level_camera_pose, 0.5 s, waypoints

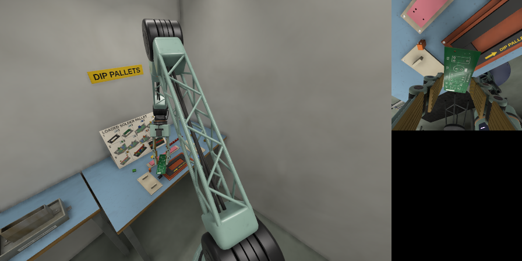R -225 681 644, 2 85 -52, 100 0 3, 58. Base. Camera 803, 0 56 83, 100 0 0
R444670411502585448600500503058 B500500500

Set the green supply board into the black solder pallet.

R462674428462577449581502442056
